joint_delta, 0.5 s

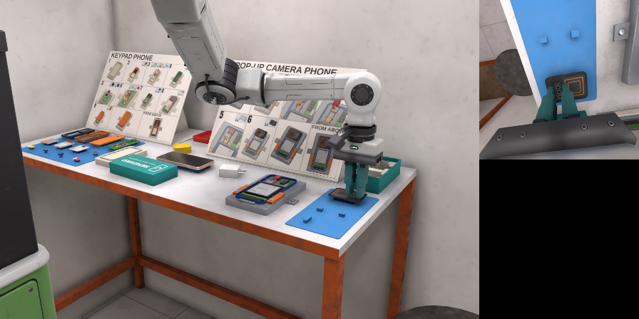R joints -28 49 94 100 -49 -93 -71, 658 -229 28, 0 0 -100, 2 100 0, 15. Torso joints 485. Base. Camera -297 -547 432, 79 52 -32, 55 -84 -1

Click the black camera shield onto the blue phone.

R399528539586476480509485 B500500500
